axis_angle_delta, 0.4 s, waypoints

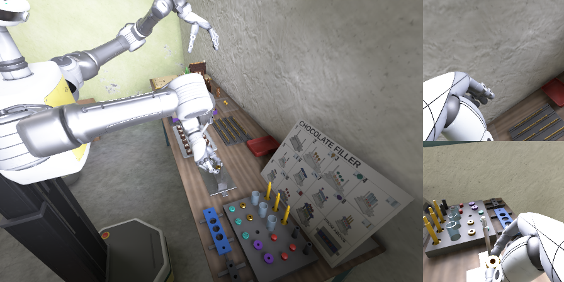R 583 -114 87, 55 -33 -77, -51 -86 0, 7, tips 17 35 122, 20 67 123, 7 48 68, -11 47 60. L 656 251 472, 0 0 -100, -100 0 0, 104, tips 9 10 133, 25 -112 135, 6 -113 135, -11 -113 131. Base. Camera 371 -698 697, 24 76 -60, 94 -33 -4

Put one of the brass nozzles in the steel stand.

right position: 0.1 0.1 -1.0; rotation: 0.48 0.88 -0.01 0.8; gripper: 0.0; thumb: 0.1 1.5 -0.5; index: 0.2 -1.4 -0.7; middle: 0.0 -0.1 0.1; ring: 0.0 -0.1 0.0
left position: 0.0 0.0 0.0; rotation: 0.64 -0.77 -0.07 0.1
base: 0.0 0.0 0.0
